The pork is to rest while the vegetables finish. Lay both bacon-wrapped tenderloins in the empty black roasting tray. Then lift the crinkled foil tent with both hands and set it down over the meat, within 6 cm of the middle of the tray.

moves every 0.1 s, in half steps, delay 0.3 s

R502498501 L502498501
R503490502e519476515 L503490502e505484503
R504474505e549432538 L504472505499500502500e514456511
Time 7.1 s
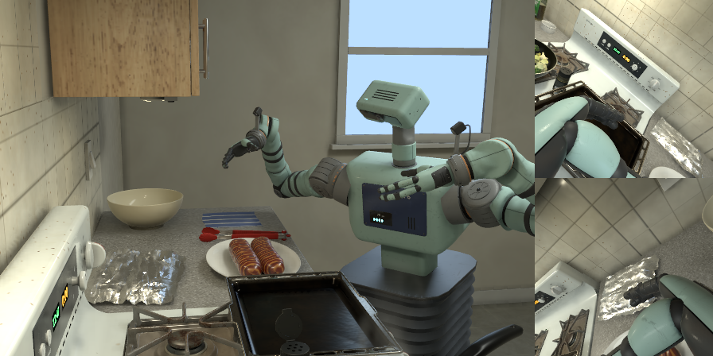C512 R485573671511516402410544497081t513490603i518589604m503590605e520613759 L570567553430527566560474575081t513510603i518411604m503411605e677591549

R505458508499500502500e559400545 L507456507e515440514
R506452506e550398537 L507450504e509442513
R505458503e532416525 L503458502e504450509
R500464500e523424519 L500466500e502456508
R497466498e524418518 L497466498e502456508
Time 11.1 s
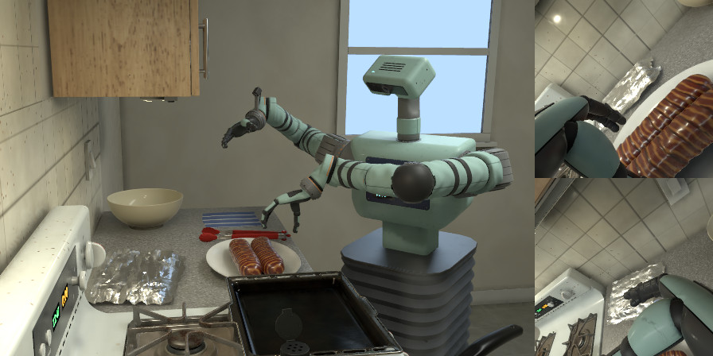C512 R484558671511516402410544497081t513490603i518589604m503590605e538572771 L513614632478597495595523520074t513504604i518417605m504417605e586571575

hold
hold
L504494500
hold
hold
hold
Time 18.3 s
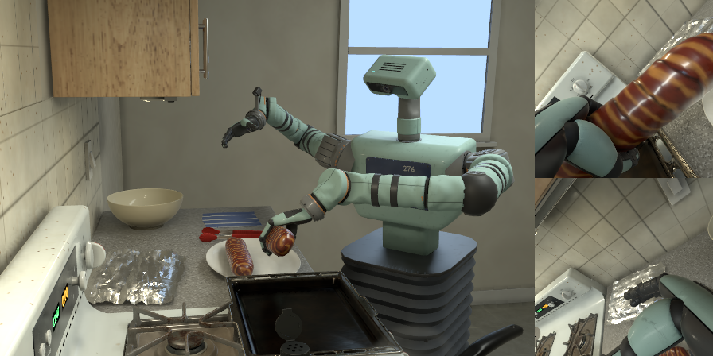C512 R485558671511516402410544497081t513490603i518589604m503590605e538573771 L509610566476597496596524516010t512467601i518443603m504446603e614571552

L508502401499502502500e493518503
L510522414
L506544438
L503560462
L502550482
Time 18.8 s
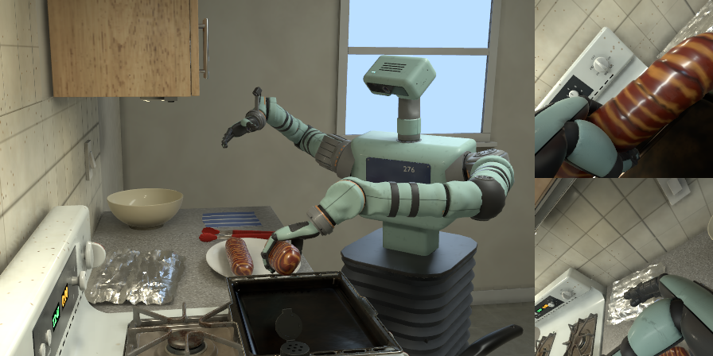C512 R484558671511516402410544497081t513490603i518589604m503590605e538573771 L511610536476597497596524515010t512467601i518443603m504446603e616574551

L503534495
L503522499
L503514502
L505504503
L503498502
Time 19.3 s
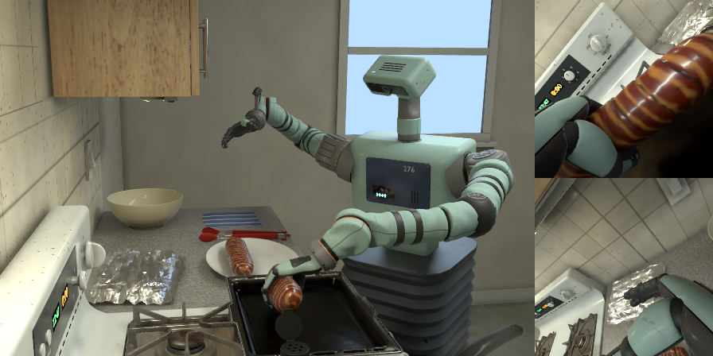C512 R484558671511516402410544497081t513490603i518589604m503590605e538573771 L511623526476597496596524515010t512467601i518443603m504446603e613584554

hold
hold
hold
hold
hold
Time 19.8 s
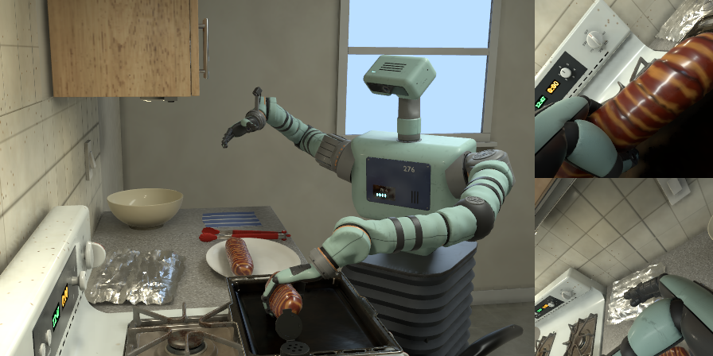C512 R484558671511516402410544497081t513490603i518589604m503590605e538573771 L511627525476597496596524515010t512467601i518443603m504446603e613586554

L505494503
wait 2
L503492502
hold
L503494502t502491497i500506499
Lt500501500i500501500
Li500499500m500499500
Lt500501500i500499500m500498500
Li500498500m500497500
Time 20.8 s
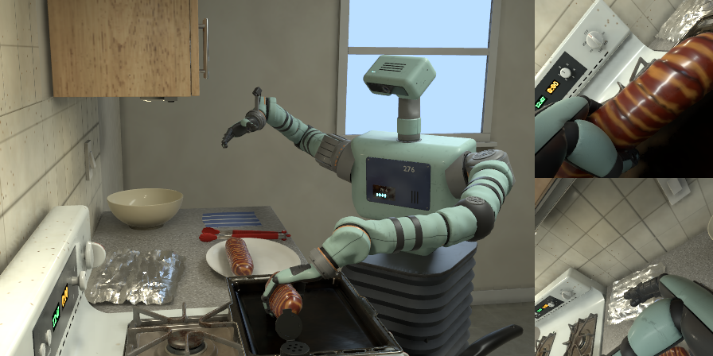C512 R484558671511516402410544497081t513490603i518589604m503590605e538573771 L511627526476597496596524515011t512468602i518442603m504446603e613586554

Lt501500499i500498500m500496500
Lt501512501i500491501m500489501
Lt501522501i499484501m500481501
Lt501529500i499476500m500477501
Lt501529498i500482500m500477499
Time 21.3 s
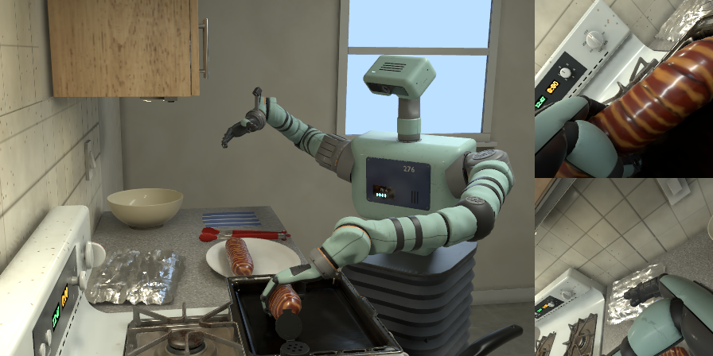C512 R484558671511516402410544497081t513490603i518589604m503590605e538573771 L511627526476597496596524515027t512477603i518436604m503439604e613586554

Li500492500m500491500
Lt501514497i500501501m500500501
Lt500506498i500504501
Lt500501499i500504500
L504498500t500498501m500501500
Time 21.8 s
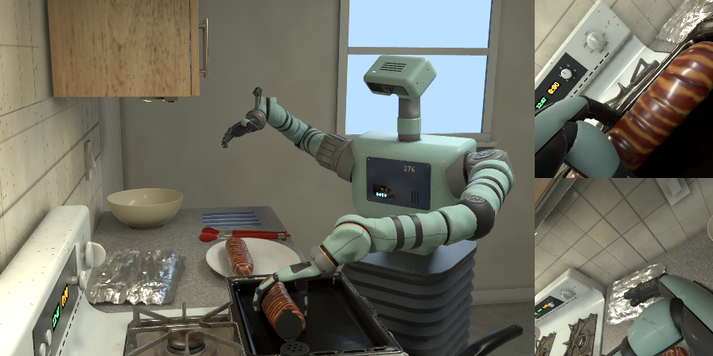C512 R485558671511515402410544497081t513490603i518589604m503590605e538573771 L511626526476597496596524515081t513512602i517414605m503415605e613585554

Lt501496501
L503496499t500495502
L502496501t500494502
L502494501t499493501
Lt499494501
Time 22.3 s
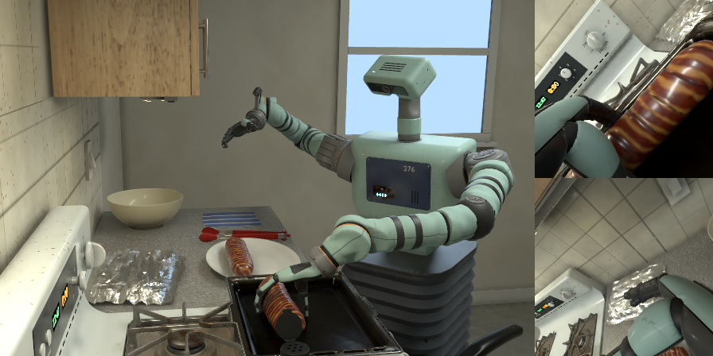C512 R485558671511516402410544497081t513490603i518589604m503590605e538573771 L511626526476597496596524515081t514511603i517418605m503417605e613585554

L503494502
L503492502
L503490499
L503492499
L505482503
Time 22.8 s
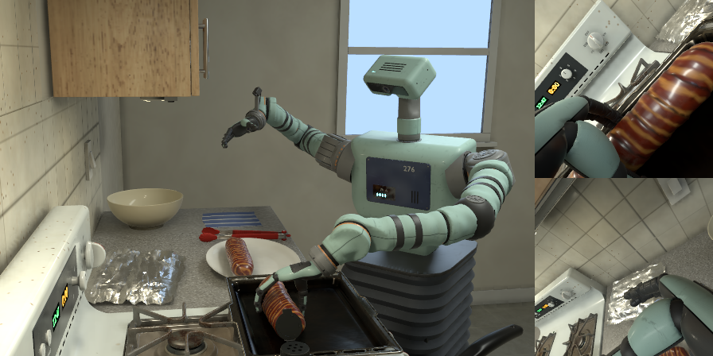C512 R484558671511516402410544497081t513490603i518589604m503590605e538573771 L511625526476597496596524515074t513504604i517418605m503417605e613585554

L507466507
L509446508
L510422514e514454490
L510418533e516446489
L504430557
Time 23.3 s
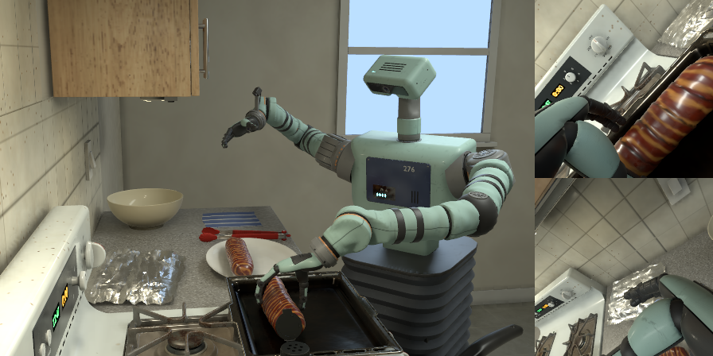C512 R484558671511516402410544497081t513490603i518589604m503590605e538573771 L512620527476597496596524515074t513504604i517418605m503417605e614583553

L497454579501500498500
L492484594
L488502601500498500500
L488506601
L488508601
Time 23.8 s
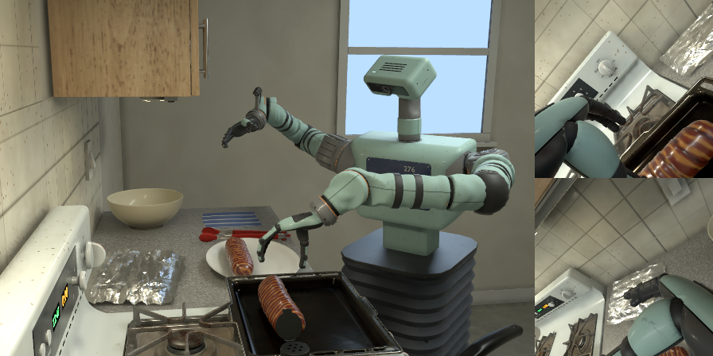C512 R485558671511515402410544497081t513490603i518589604m503590605e538573771 L512603541476597495596524515074t513504604i517418605m503417605e618570551

L487510603503500499500
L487508603501498498500
L488508601
L489508602
L488508604
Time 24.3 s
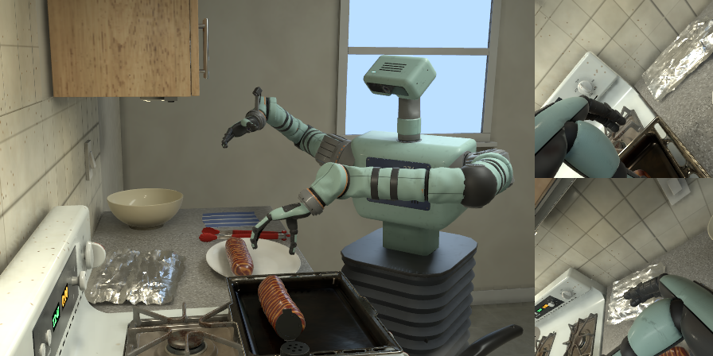C512 R485558671511516402410544497081t513490603i518589604m503590605e538573771 L508607569477597495596524517074t513504604i517418605m503417605e613568553

L488508601503498499500
L487508603
L487508603500498500500
L488508601e443494556
L487508598
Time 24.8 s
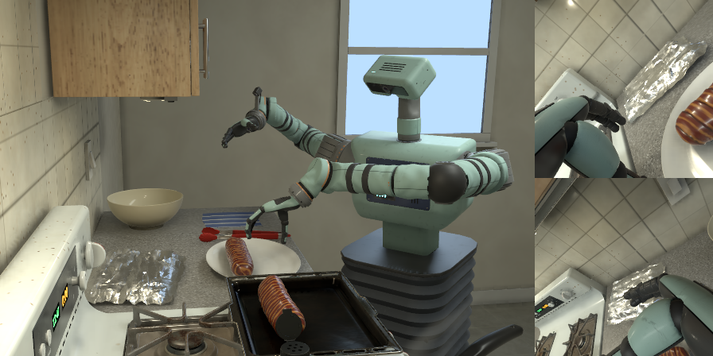C512 R485558671511516402410544497081t513490603i518589604m503590605e538573771 L503610598478597496596523518074t513504604i517418605m503417605e600568561

L490508593500498500500
L494506577
L496502552
L498500529
hold
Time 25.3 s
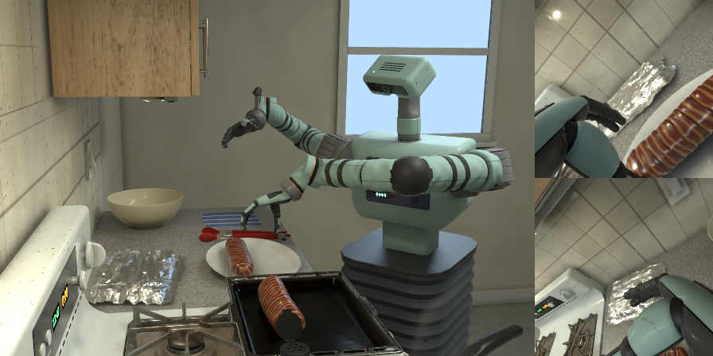C512 R484558671511516402410544497081t513490603i518589604m503590605e538572771 L499613625478597495595523520074t513504604i517418605m503417605e585567577

L503496502
hold
hold
L492514502500502500500
L481532504
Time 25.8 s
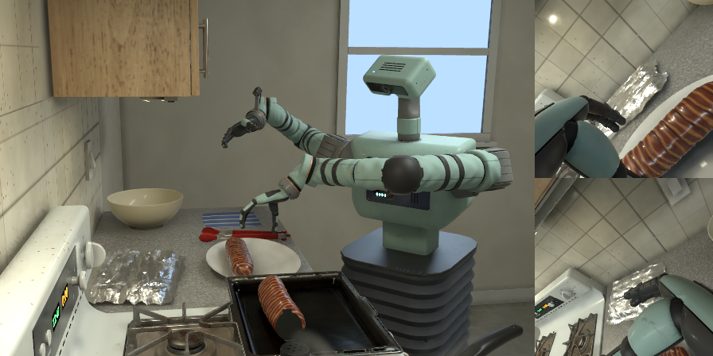C512 R485558671511516402410544497081t513490603i518589604m503590605e538572771 L499613630478597495595523520074t513504604i517418605m503417605e581568582

L472544503501504503500
L469550504e486522526
L472546503499504502500e483506530
L477538502e489510524
L486530500501502503500e492518516
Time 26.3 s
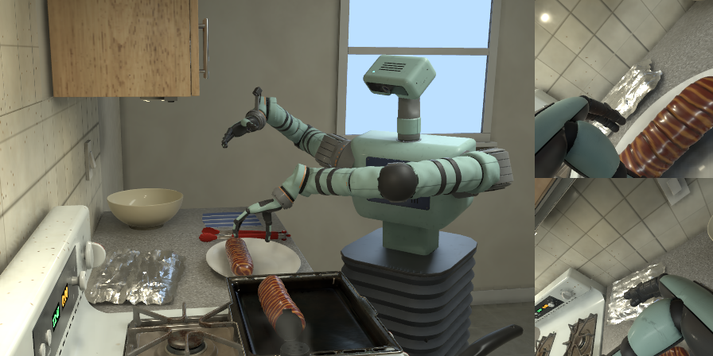C512 R484558671511516402410544497081t513490603i518589604m503590605e538572771 L492623631477597496596523518074t513504604i517418605m503417605e579573586

L493522500
L494520501
L494520501
L497520501
L497518501
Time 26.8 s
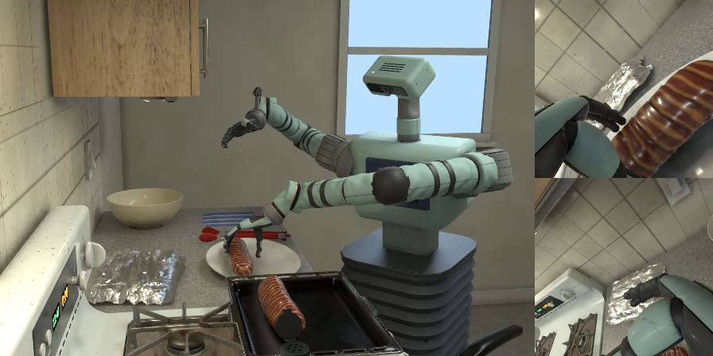C512 R485558671511516402410544497081t513490603i518589604m503590605e538573771 L488632632477597496596524516074t513504604i517418605m503417605e577576590

L497508501
L502500501
hold
L503500499
Lt501497500i500504500m500502500
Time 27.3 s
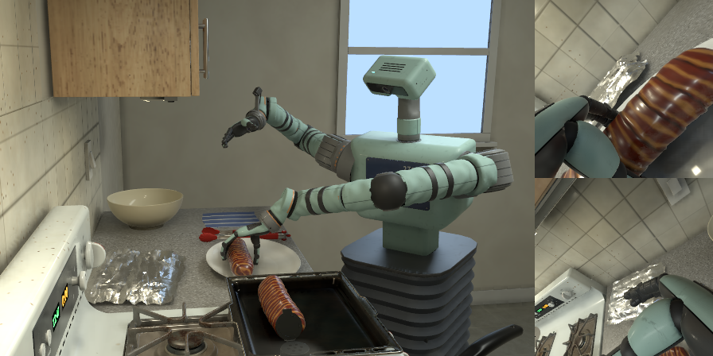C512 R485558671511516402410544497081t513490603i518589604m503590605e538573771 L486636632477597496596524516075t512505604i517418605m503417605e576580592

Lt500494500i500506500m500505500
Li500506500
Lt500493501i500506501m500505500
Lt500493501i500501501m500505500
Lt500494500m500505500
Lm500500499
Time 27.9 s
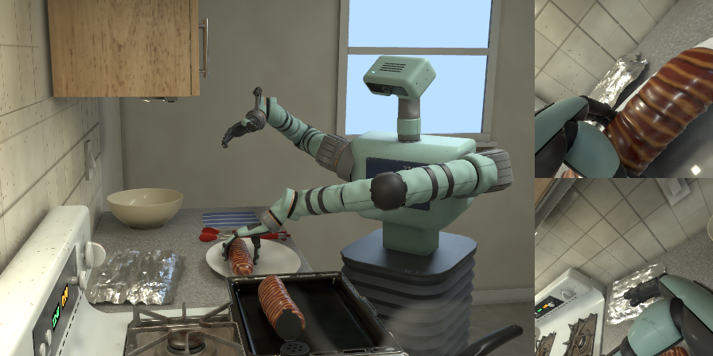C512 R485558671511516402410544497081t513490603i518589604m503590605e538573771 L486636632477597496596523516066t512501604i517423605m503422605e576580592

Lt500496500i500498500m500499500
Lt500495500m500499500
Lt500495500i500498499
Lt500495500i500498499
Lt500499500
Lt501489499i500507501m500504500
